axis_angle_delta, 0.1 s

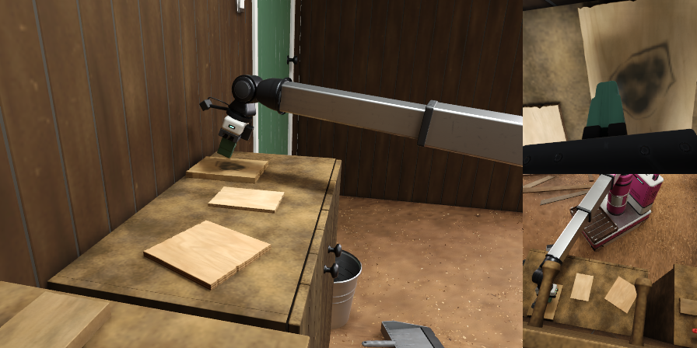R 977 692 75, 24 29 -93, 76 -65 0, 0. Camera 2 1146 387, 81 -47 -33, -50 -86 0

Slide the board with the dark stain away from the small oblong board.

position: 3.2 -0.8 -1.1; rotation: -0.05 0.00 -1.00 1.0; gripper: 0.0
